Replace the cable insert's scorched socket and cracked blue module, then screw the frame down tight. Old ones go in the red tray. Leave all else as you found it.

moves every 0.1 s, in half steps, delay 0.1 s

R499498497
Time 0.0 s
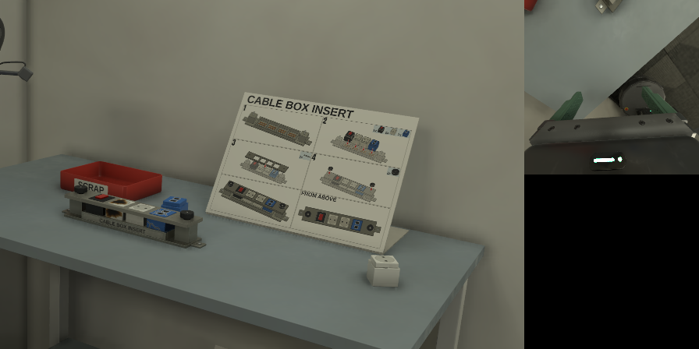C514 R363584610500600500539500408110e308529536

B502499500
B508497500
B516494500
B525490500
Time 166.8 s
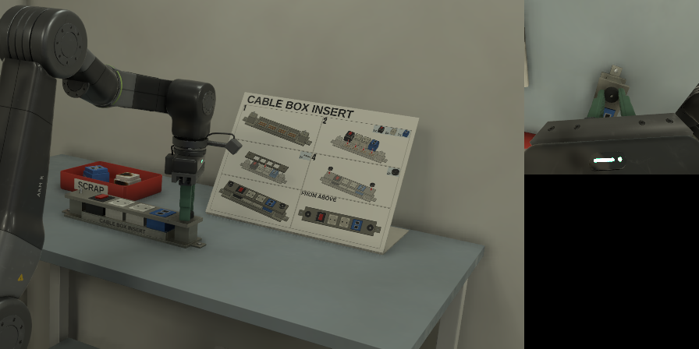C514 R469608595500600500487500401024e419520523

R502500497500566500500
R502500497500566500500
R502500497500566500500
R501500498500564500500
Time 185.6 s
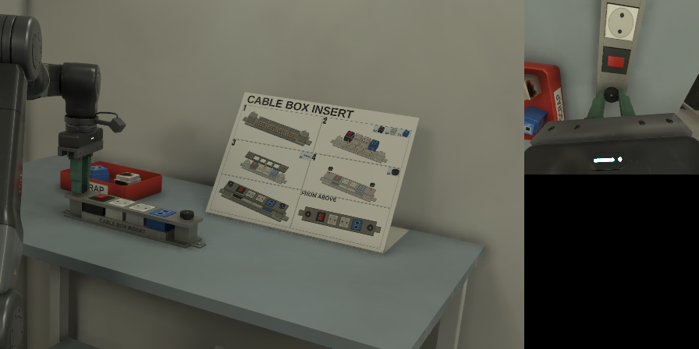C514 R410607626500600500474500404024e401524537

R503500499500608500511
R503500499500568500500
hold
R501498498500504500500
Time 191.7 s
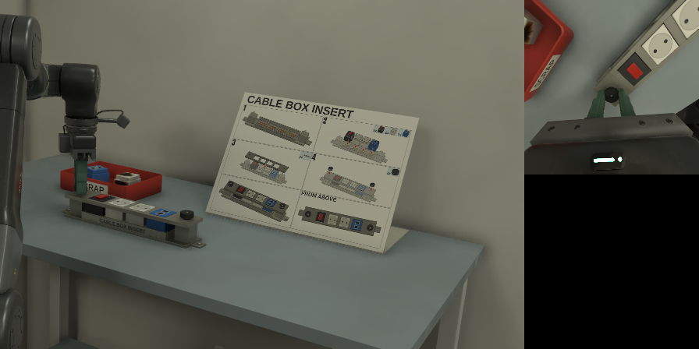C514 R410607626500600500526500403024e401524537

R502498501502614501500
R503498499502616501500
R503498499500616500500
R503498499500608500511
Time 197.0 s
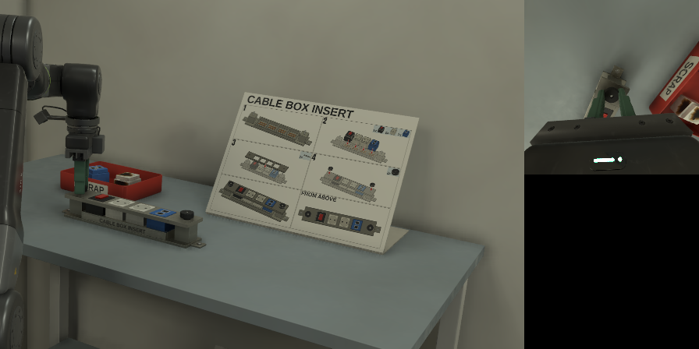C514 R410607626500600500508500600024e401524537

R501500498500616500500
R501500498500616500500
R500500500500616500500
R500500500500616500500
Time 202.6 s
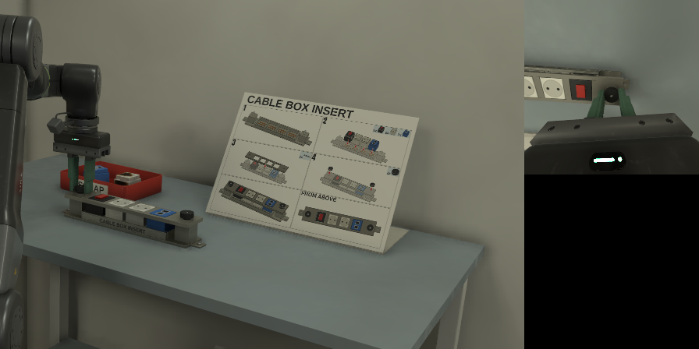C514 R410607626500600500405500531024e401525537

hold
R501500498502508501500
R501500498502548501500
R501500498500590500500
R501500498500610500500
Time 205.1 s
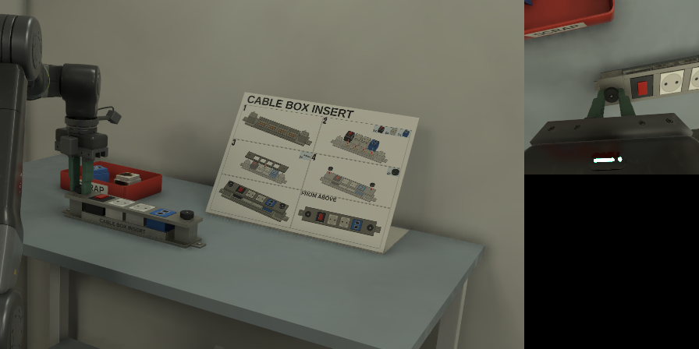C514 R410608626500600500581500442024e401524537

R501500498500562500500
R501500498500564500500
R501500498500564500500
R501500498500564500500
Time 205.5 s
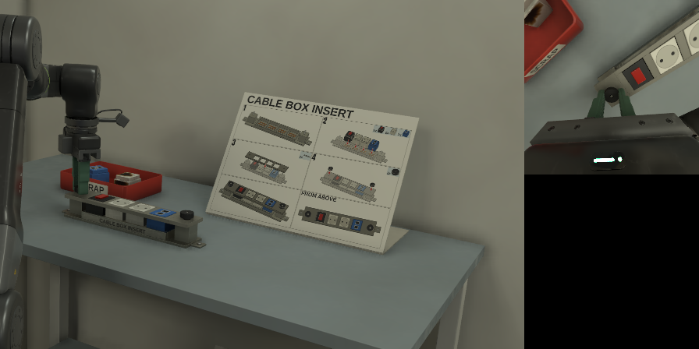C514 R410608626500600500548500412024e401524537

R501500498500566500500
R501500498500566500500
R501500498500566500500
R501500498500566500500
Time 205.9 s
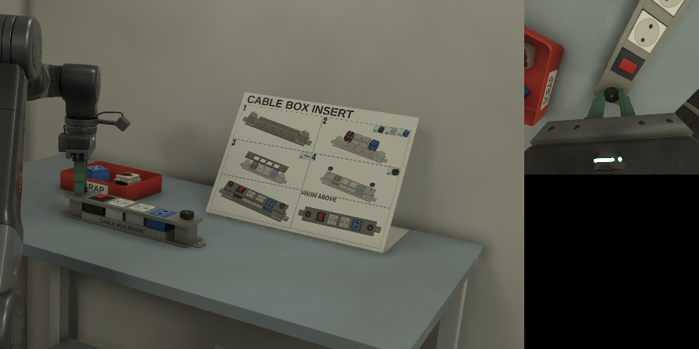C514 R410608626500600500504500400024e401524537

R501500498500564500500
R501500498500542500500
hold
hold
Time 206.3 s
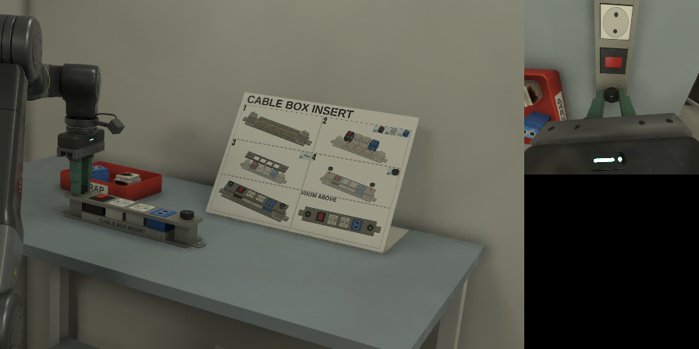C514 R410608626500600500466500406025e401524537

R501500498500504500517
hold
hold
hold
hold
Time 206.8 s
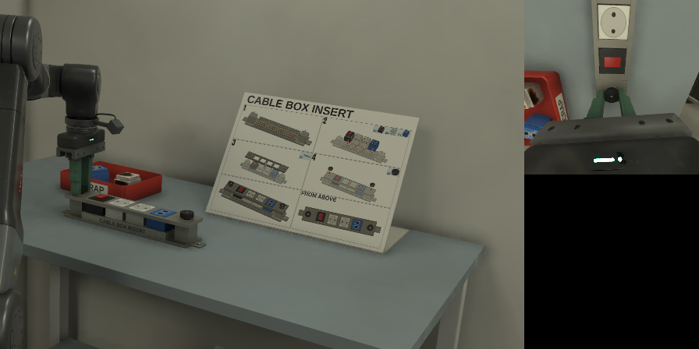C514 R410608626500600500464500407027e401524537

hold
hold
hold
R500474500
R499452497504500500504
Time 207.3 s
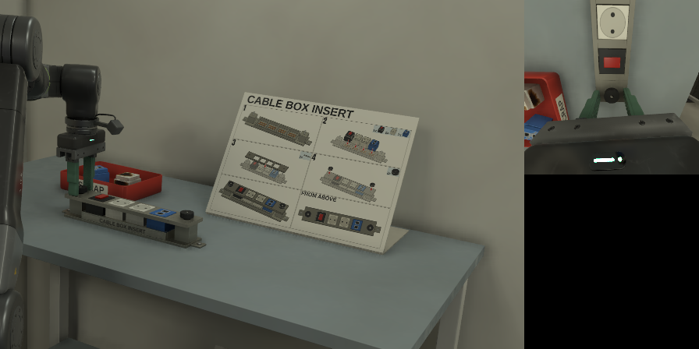C514 R410608626500600500463500407042e401525537

R498446483517500498500
R499450469532500498508
R498446460543500497500
R498440455548500498504
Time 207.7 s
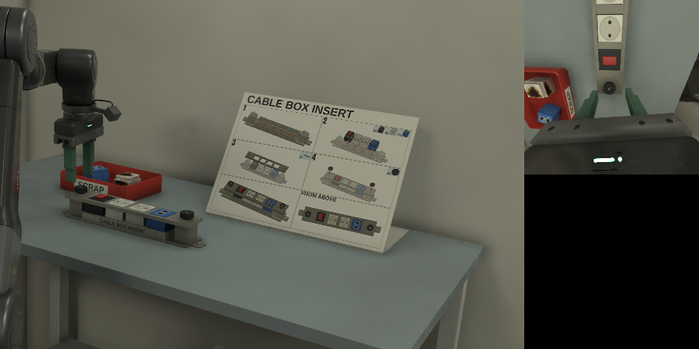C514 R410598623501599512463511408050e401520526

R499436453549500499500
R498434455550500497504
R498436455548500498500
R497440457545500498500
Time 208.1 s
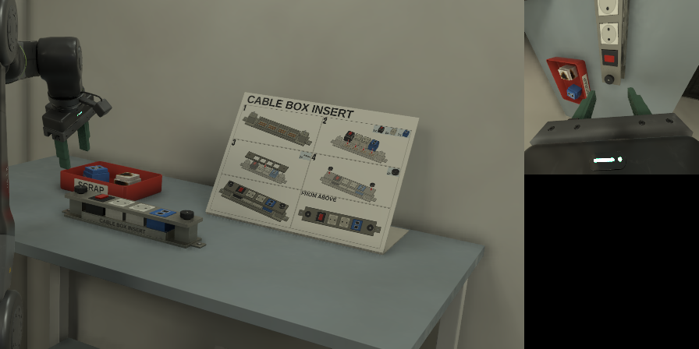C514 R409585614502589546464544418058e404514496

R500452465536500498500
R500466477526500499500
R500484488513500501500
R500494496
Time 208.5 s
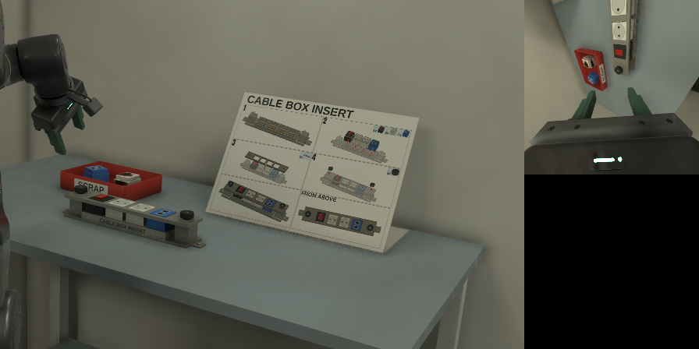C514 R409575607503574567464563431058e407515476

hold
hold
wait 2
R502500501
R502502501
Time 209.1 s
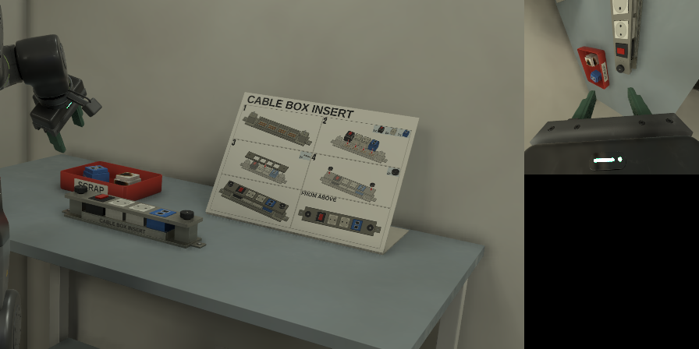C514 R409574606503572570464566434058e407515475

hold
hold
hold
hold
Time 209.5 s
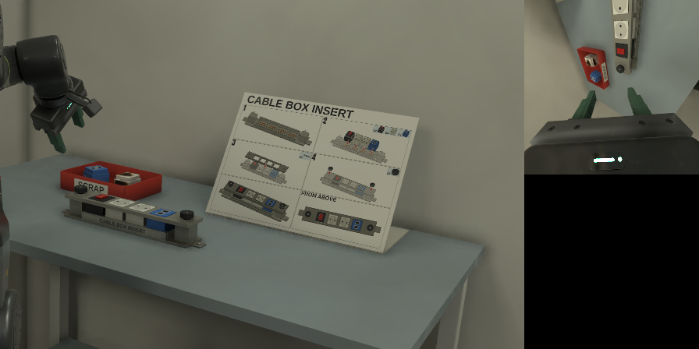C514 R409574606503572569464566434058e407515475

hold
hold
hold
hold
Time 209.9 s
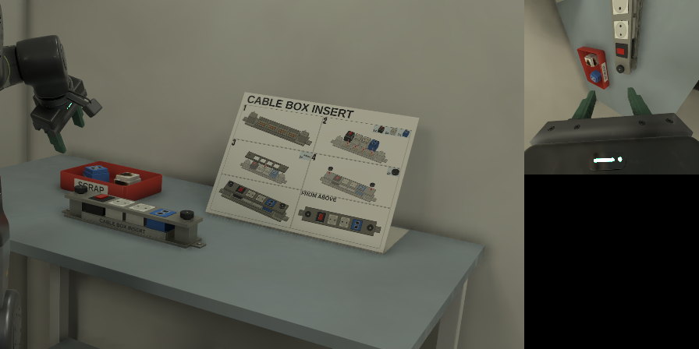C514 R409574606503572569464566434058e407515475

hold
hold
hold
hold
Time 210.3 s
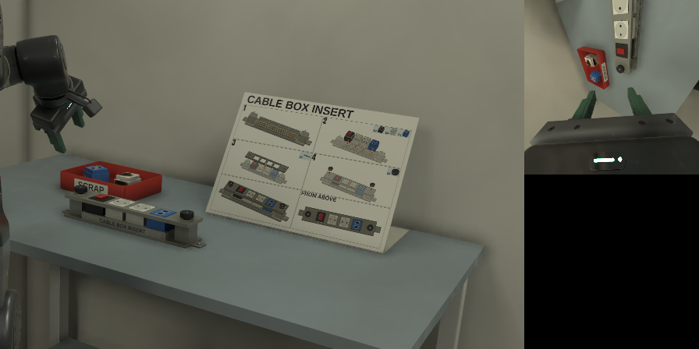C514 R409574606503572569464566434058e407515475

done
